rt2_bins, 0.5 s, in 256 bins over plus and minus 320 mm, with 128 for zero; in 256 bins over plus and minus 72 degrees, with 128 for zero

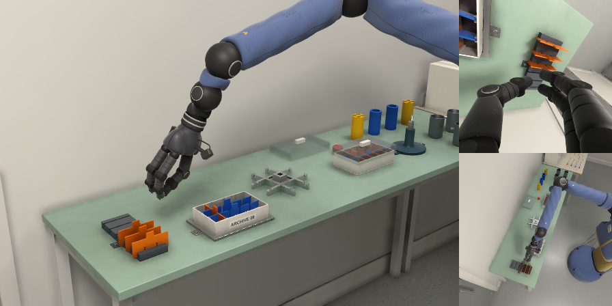R 898 123 137, 32 31 -89, 7 94 35, 10, tips 0 -17 176, 15 16 178, -15 16 178. Base. Camera 29 1232 794, 48 -79 -37, -86 -52 -1

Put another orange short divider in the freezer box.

0 145 150 112 126 133 179 238 128 128 128 128 128 128 128 128 128 128 128 128
